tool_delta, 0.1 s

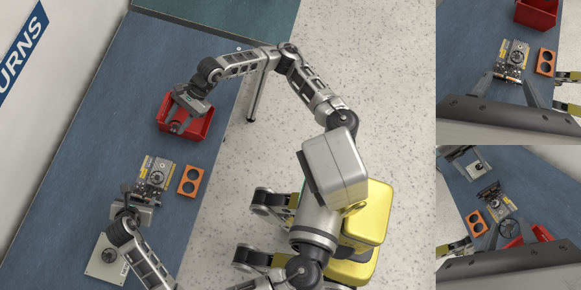R -58 1243 599, -49 71 -51, -74 -3 67, 43. L -151 1284 375, 11 77 63, 98 1 -19, 64. Base. Camera 1377, 5 92 39, 100 -6 0

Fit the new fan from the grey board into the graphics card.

R487500487482502518483 L454481466517510484500 B500500500
